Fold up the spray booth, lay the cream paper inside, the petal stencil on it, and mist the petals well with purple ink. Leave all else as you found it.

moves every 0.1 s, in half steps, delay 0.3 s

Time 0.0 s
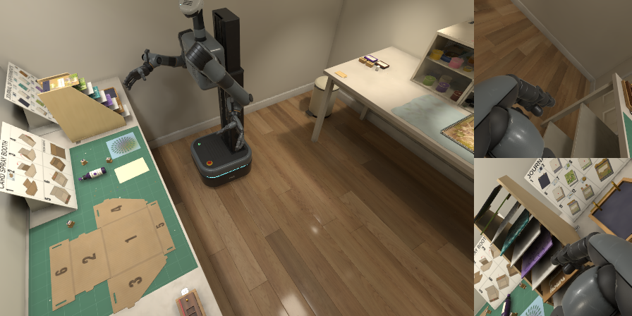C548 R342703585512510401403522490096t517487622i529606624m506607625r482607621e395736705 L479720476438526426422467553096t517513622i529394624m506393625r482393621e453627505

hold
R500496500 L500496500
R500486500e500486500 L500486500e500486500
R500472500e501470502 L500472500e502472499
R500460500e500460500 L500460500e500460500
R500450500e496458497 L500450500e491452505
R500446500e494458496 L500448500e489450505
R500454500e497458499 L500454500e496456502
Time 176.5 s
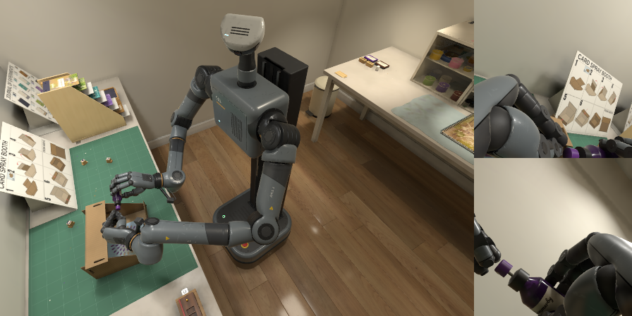C548 R377700389411531466471405489027t516524623i525567624m506567625r486567621e421704497 L381699365465526590593500536000t514458623i524452624m506448626r487448620e510691348

Lt504490497i500503498m500505497
Lt505485495i500506497m500506497
Li500506497
Lt504491497i500503498m500504498
Lt503497499i500499500m500503499
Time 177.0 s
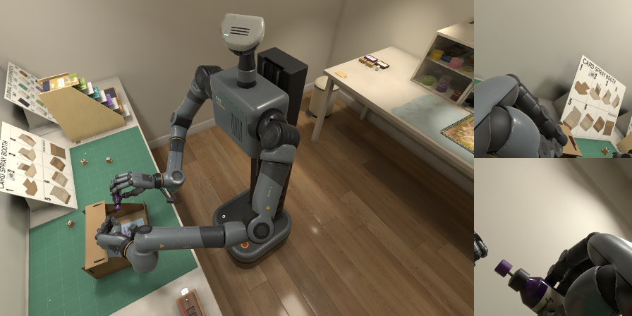C548 R377700389411531466471405489027t516524623i525567624m506567625r486567621e421704497 L379699361465526590593500536000t514457623i524452624m506448625r487448620e506689348

Lt503500500i500497501m500502499
L502500499t502502500i500496501m500501499
Lt502501500
Lt502500499
Lt502498499i500498500m500502499
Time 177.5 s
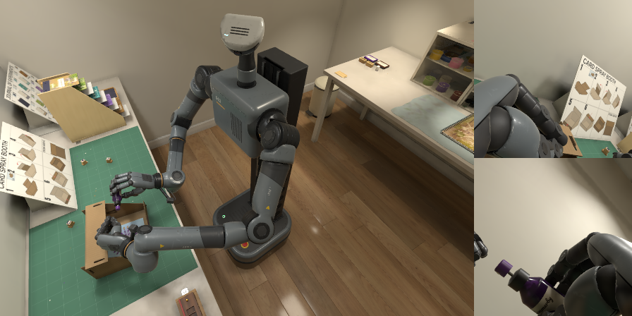C548 R377700389411531466471405489027t516524623i525567624m506567625r486567621e421704497 L379699361465526590593500536000t514459623i524451624m506448625r487448620e506689348

R497500504 L501498497
R471500522e483488520 L516494474i500497500
R440500541500502500500e474478538 L531490446498500501500
R434498547500508491500 L536488444487502502500
R445498541500516482500 L535482453475506504500t501498499i500496500m500502499
R458496532500522478500 L533480463466508504500e520472474
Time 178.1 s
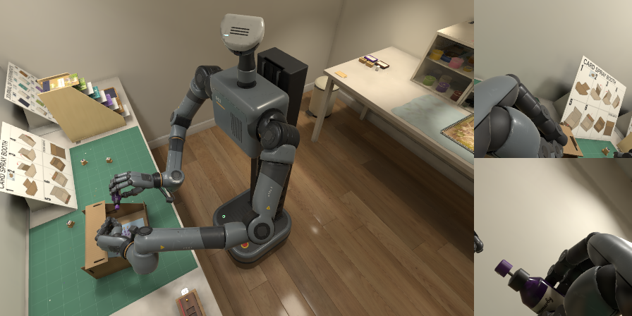C548 R372700392411531466471405489027t516524623i525567624m506567625r486567621e418701501 L382699356465526590593500536000t514459622i524452624m506448625r487448620e508689347

R465498529498526474500 L531480469464508505500t501499499e520470474
R467498528498526474500 L531482469465508506500
R467498528498526474500 L529480469465508506500
R466498531500526473500 L530482471464508505500
R468498530500526473500 L529480474466508504500
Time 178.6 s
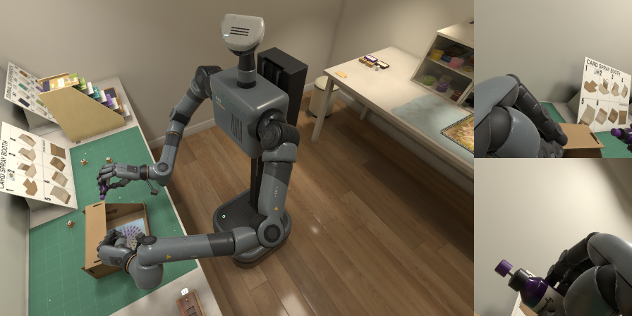C548 R359700402414547481453412497027t516524623i525567624m506567625r486566621e421703501 L391695345469547582595512529000t513460622i524452624m506449625r487448620e514682341

R467498528498526474500 L530480471467508505500i500496501
R467498528498526474500e496500466 L530482471465508506500
R465500529500526473500 L530482471464508505500
R465500529500526473500 L531482473466508504500
R465500529498524474500t503534487r500496499 L531484473467508505500
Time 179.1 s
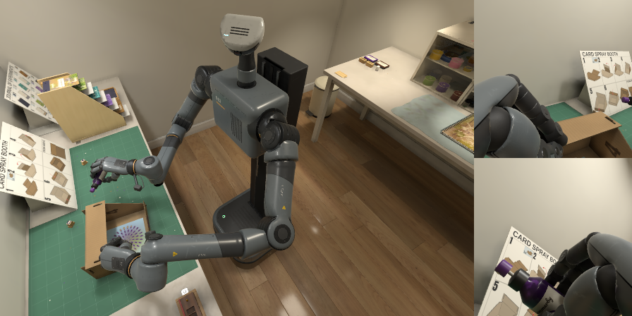C548 R350701411426567500433426512027t516524623i525567624m506567625r486566621e423705493 L399691336470570565595525516000t513460622i524452624m506449625r487448620e520677337

R465502529498524474500 L531484473465508506500
R465504529500526473500 L531482473464508505500
R465508529498526474500 L531482473464508505500i500495501
R465512529496524475500 L529484474467508505500i500495501
R466516531493524477500 L529484474467508505500t501499500
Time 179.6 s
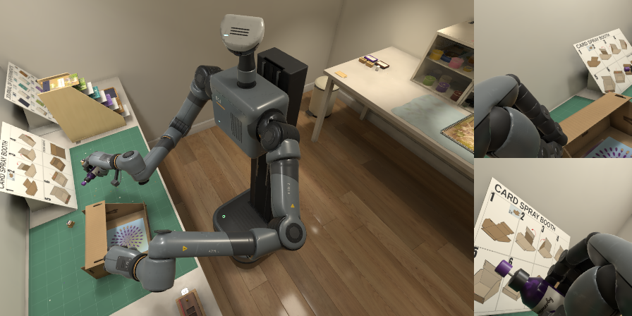C548 R341702419447584513422445530026t515524623i525567624m506567625r486567621e421703482 L407687327470586541594533499000t513460622i524452624m506449625r487448620e528672334

R466518531486524478500 L531484473466508504500i500496501e531476495
R467520532483524479500 L529486474466508504500
R465524533481524480500 L519490484478506505500
R465530533482524482500
R465534533482524482500 L500500500
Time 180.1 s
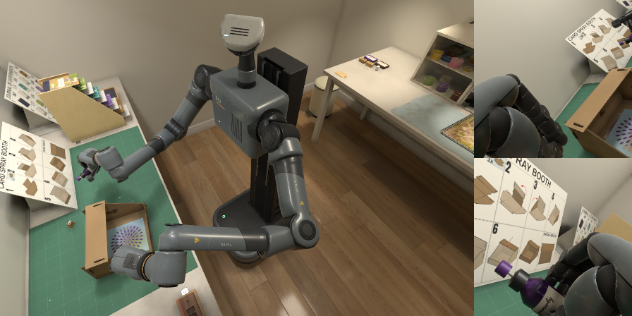C548 R333707428471594516421467552026t515524623i525567624m506567625r486567621e418698475 L416683319468594514592535481000t513460622i524452624m506449625r487448620e536667333

R465536533481524480500
R468536534481524480500
R468534534482522482500
R468534534482522482500
R466534535481524480500
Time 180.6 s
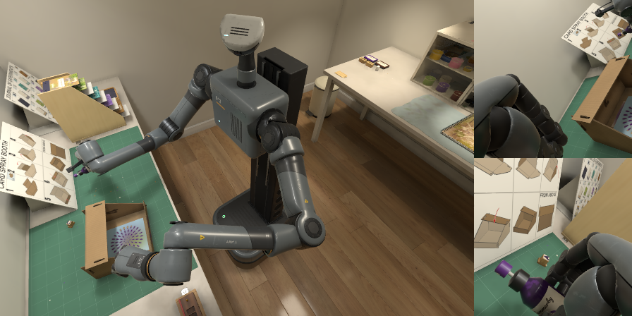C548 R324716436492600502432493573026t515524623i525567624m506567625r486567621e414693470 L417682317466594508591535477000t513460622i524452624m506449625r487448620e537666333

R467536532481524480500 L500500500
R469538531482522482500
R479542524487516488500
R489548514495510494500
R496548506
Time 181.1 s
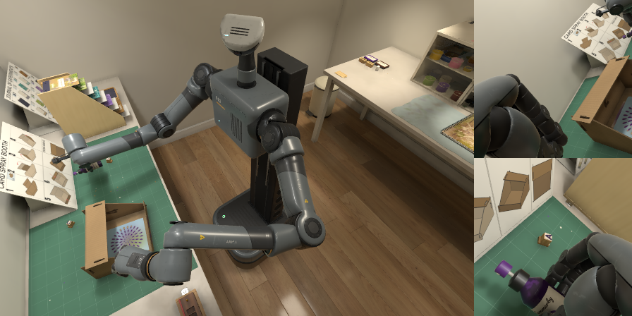C548 R316726445509598484450518585026t515524623i525567624m506567625r486567621e406683467 L417682317466594508591535477000t513460622i524452624m506449625r487448620e537667333

R498544501500500500500
R500534500
R500522500
R500512500
hold
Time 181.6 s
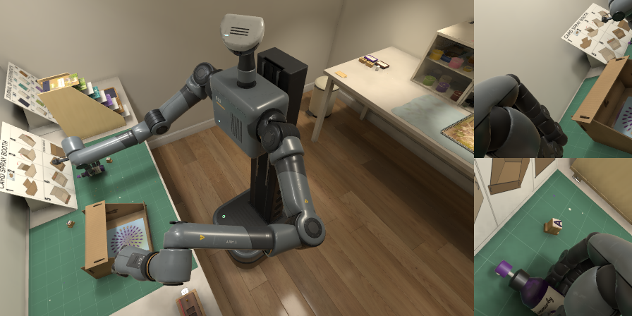C548 R314739447513597479457524587026t515524623i525567624m506567625r486567621e404680466 L417682317466594508591535477000t513460622i524452624m506449625r487448620e537667333

hold
hold
hold
hold
L503500501
hold
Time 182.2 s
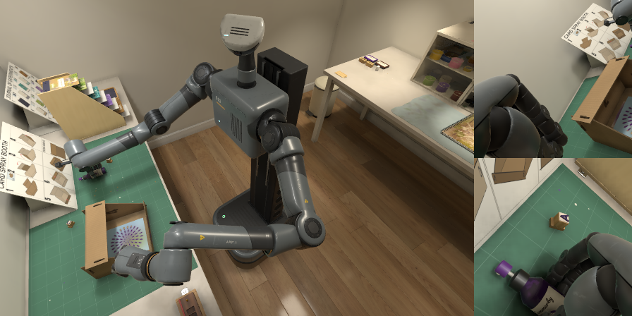C548 R314741447512597479457524587026t515524623i525567624m506567625r486567621e404680466 L417682317466594508591535477000t513460622i524452624m506449625r487448620e537667333

hold
L500498500
hold
Rt502519495i499490497m500493497r500498500
Rt500502500i500499500m500499500r500499500
Rt500499500i500501500m500501500r500501500
Rt500499500i500502500m500502500r500502500
Rt500499500i500502500m500502500r500503500 Li500496500
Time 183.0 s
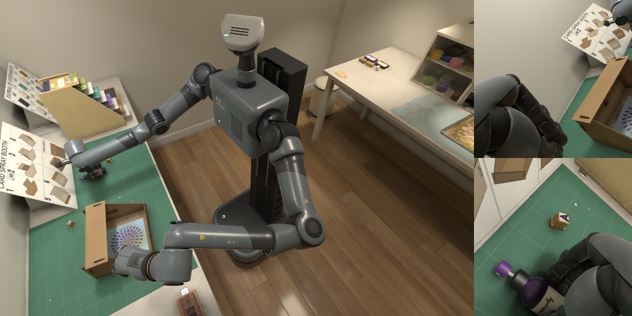C548 R314741447512597479457524587027t515523623i525567624m506567625r486567621e404680466 L417682317466594508591535477000t513460622i524452624m506449625r487448620e537666333

Rt500498500i500502500m500502500r500503500
Rt501494499i501507500m500507499r499507500
Rt501491500i501511500m500511499r499510500
Rt501493500i501509500
Rt501497500m500505500
